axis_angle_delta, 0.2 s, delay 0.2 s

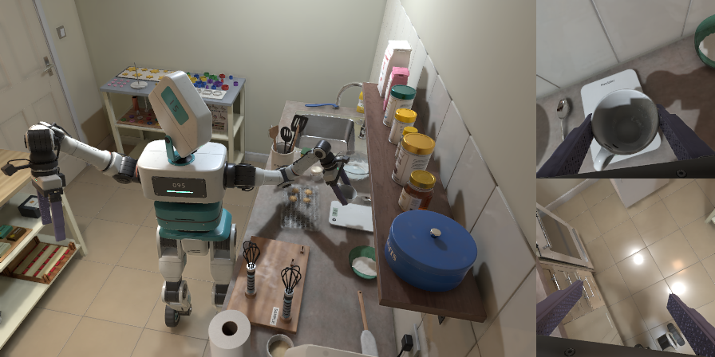R 487 -280 409, 34 0 -94, -66 -71 -25, 128. L -24 692 166, 9 53 -84, 93 -35 -12, 87. Base. Camera 1213 342 1193, -79 0 -61, -3 100 4

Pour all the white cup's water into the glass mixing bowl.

right position: 0.0 0.0 0.0
left position: 10.2 -1.8 1.2; rotation: -0.02 -0.29 -0.96 10.1; gripper: 7.4
base: 0.0 0.0 0.0
